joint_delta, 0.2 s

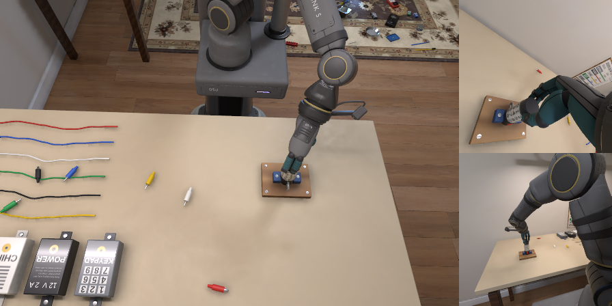R joints -58 17 -29 105 -38 47 85, 493 159 108, 4 -3 -100, 86 -51 5, 26, tips 12 16 104, 20 55 106, 5 56 105. Torso joints 470. Base. Camera 786 17 677, -48 0 -88, -4 100 2

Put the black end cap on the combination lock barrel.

R503638488321606743669485t502512498i498490497m500497498 B500500500
